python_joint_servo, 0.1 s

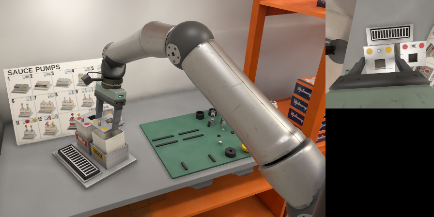R joints -24 49 -11 65 25 70 76, 640 260 968, -10 24 -97, 93 38 0, 86. Torso joints 520. Camera -176 382 1458, 81 -32 -48, -37 -93 -1
arm.servo_j([-0.422, 0.856, -0.190, 1.133, 0.430, 1.222, 1.320])
arm.gripper.move(0.086)
torso.move(0.520)

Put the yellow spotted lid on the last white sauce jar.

arm.servo_j([-0.423, 0.855, -0.188, 1.134, 0.432, 1.220, 1.320])
arm.gripper.move(0.076)
